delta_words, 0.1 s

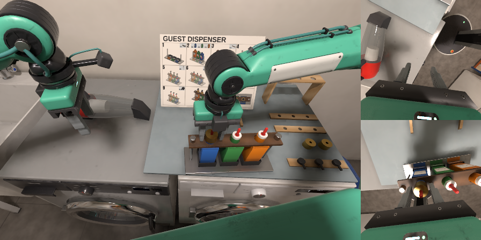R 90 401 283, 0 100 -1, 100 0 6, 46. L -232 318 271, 0 100 0, 22 0 -97, 54. Base. Camera 569, 0 76 65, 100 0 0

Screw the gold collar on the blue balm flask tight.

R right 1 ccw 18 L right 0 B500500500
